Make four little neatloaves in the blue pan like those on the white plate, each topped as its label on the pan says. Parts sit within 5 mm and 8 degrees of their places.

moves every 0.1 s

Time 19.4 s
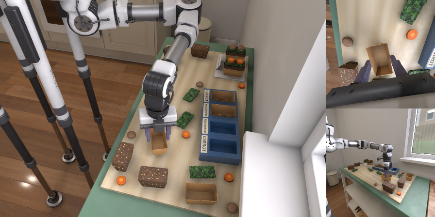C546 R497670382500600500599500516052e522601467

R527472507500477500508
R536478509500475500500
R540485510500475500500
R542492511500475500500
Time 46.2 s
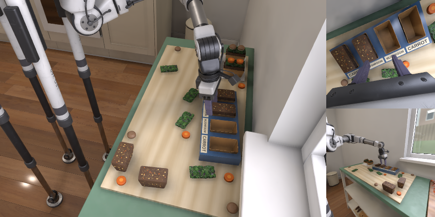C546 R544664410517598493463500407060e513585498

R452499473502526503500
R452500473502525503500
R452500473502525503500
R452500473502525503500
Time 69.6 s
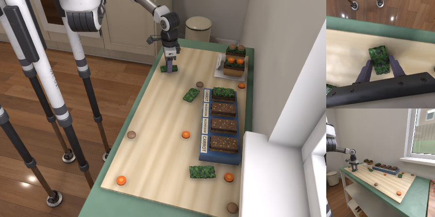C546 R506683493500600500489500599046e442604552

hold
R500501500500500500497
hold
R500500500500500500497
hold
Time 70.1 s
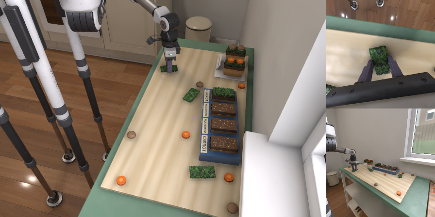C546 R507684493500600500489500599039e442604552

hold
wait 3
R501485498500501500500
R503469495500502500500e503485499
R509460487500503500500e514484497
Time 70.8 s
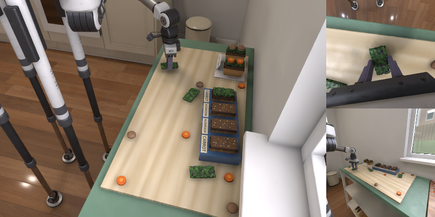C546 R507679493501600500490500599039e442601552

R514460477500503501500
R521466468500503501500
R525474462500504500500
R527482458500504500500
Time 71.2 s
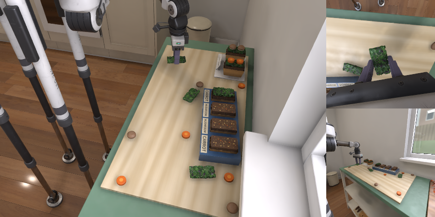C546 R515663480500600501495499600039e459594548

R528488456500504500500
R529493455500504500500
R528496455499504500500
R528498455499503499500
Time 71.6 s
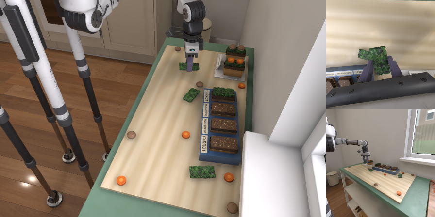C546 R528659461499600501501499600039e482592537

R529499455500503499500
R529501455500504500500
R529502455499504500500
R529502455499504499500
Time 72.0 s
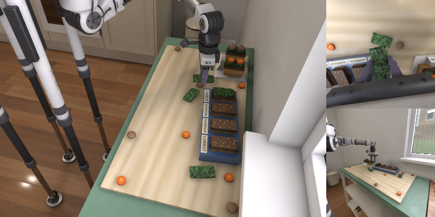C546 R540659441499600501507500600039e500593521

R529503456500504499500
R528506456500504500500
R527509458500503500500
R521513468500503499500
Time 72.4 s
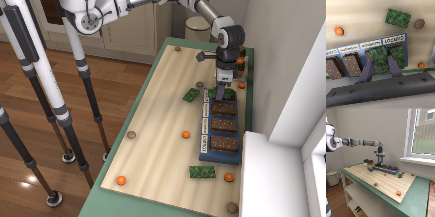C546 R553662422499600501512499599039e513595502

R514514480
R506509491499501499500
R502503498
hold
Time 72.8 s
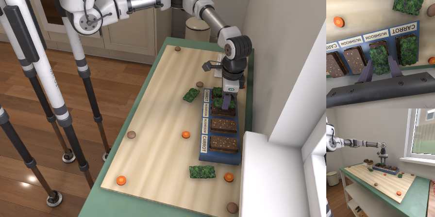C546 R556666417500600500514500599039e516598496

hold
R500504500
R499508500
R499509500
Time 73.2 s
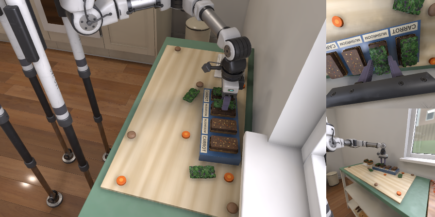C546 R556667417500600500514500599039e516599496

R500507500500500500511
R500504500
R500502500
hold
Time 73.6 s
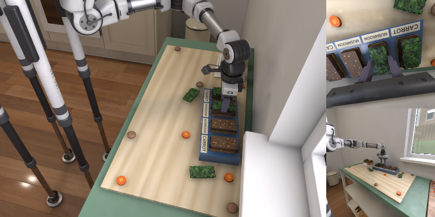C546 R556669417500600500514500599039e516600496

hold
R500500500
hold
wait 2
R499486501500495500500
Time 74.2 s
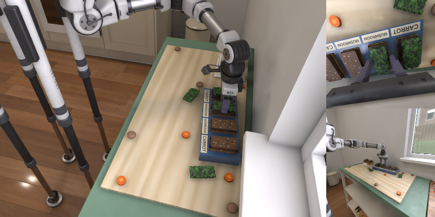C546 R556669417500600500513500599050e516600496

R497473504500489500503
R488470513500482500500
R480475523500477500500e486488527
R474487530500475501500
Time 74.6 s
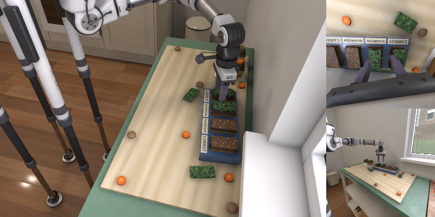C546 R550657424500600500485500599053e512594503

R472498533500475501500
R471506534500475500500
R471511534500475500500
R472518532500475501500
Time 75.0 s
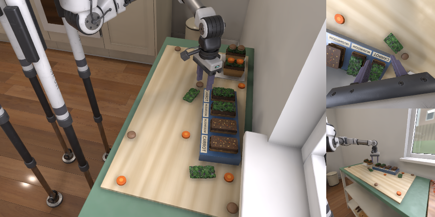C546 R537660438500600500449500586053e502592518

R475525529500475501500
R481533522500475500500
R486537517500476500500
R492533510500480501500
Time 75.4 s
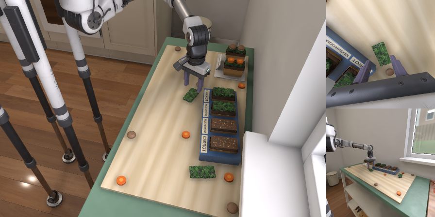C546 R529674447500600500422500562053e495597527

R497525504500486501500
R499514501500493500500
hold
hold
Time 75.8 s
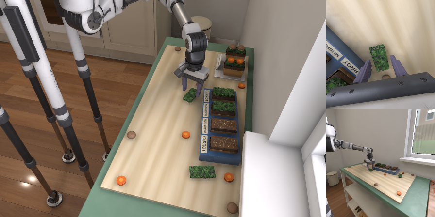C546 R529680448500600500416500555053e494601528

R500499500500500500500
R501500499500500500497
R501504499500499500500
R501509500500498500500
R501509500
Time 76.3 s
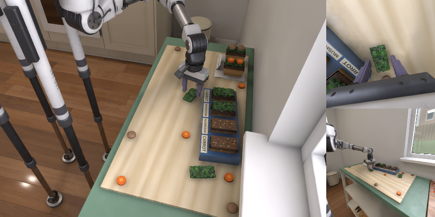C546 R529681447500600500416500554053e495602528

R501507500
R500504500500500499497
R500503500
R500501500500500500497
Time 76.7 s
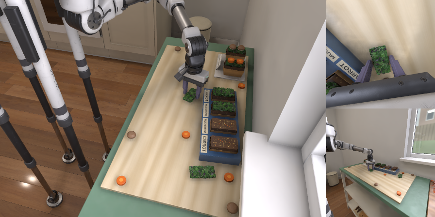C546 R529684447500600500415501553047e495603528

hold
R500500500500500500497
hold
R500500500500500500497
